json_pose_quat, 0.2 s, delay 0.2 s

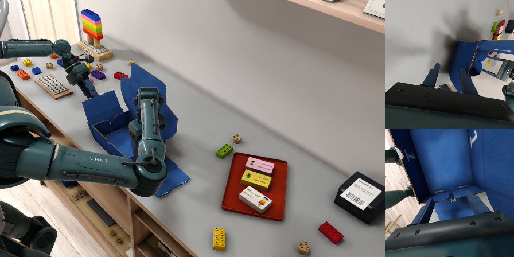R 481 -125 82, 0 11 -99, 100 -2 0, 77. L 492 221 105, 12 -67 -74, -2 -74 67, 46. Base. Camera -123 -966 954, 55 57 -61, 73 -68 3
{"right": {"position": [0.481, -0.125, 0.082], "rotation": [0.040, -0.714, -0.698, -0.038], "gripper": 0.077}, "left": {"position": [0.492, 0.221, 0.105], "rotation": [0.359, 0.931, 0.015, 0.060], "gripper": 0.046}, "base": [0.000, 0.000, 0.000]}

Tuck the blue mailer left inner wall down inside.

{"right": {"position": [0.482, -0.126, 0.070], "rotation": [0.046, -0.715, -0.697, -0.030], "gripper": 0.078}, "left": {"position": [0.499, 0.181, 0.096], "rotation": [0.352, 0.934, 0.011, 0.057]}}
